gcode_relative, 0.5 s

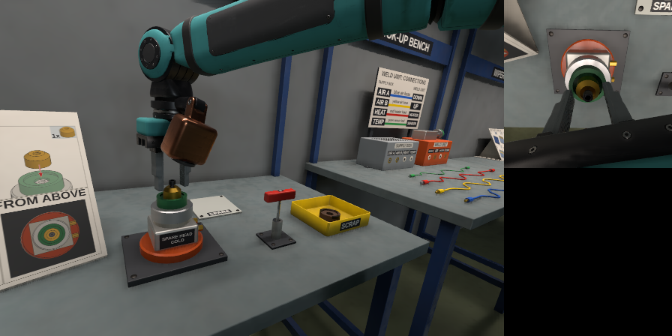R 472 432 151, -1 -1 -100, 51 -86 0, 42. Camera -12 402 306, 94 -25 -24, -24 -97 7

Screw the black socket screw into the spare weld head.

G91 G1 X-0.4 Y0.4 Z3.2 A0.0 B0.0 C0.9 S41.6
